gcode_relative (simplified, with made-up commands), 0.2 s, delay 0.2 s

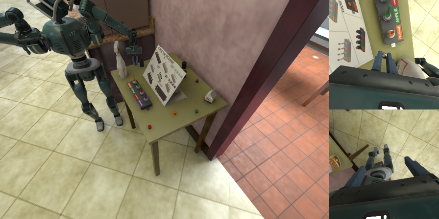R 279 -139 360, -1 0 -100, 0 -100 0, 110. L 342 453 175, 29 -8 -95, -27 -96 -1, 13. Base. Camera 1412 316 907, -59 21 -78, 33 94 1

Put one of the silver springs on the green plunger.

T2 G91 G1 X45.8 Y-8.9 Z0.7 A0.0 B0.0 C0.0 S10.1
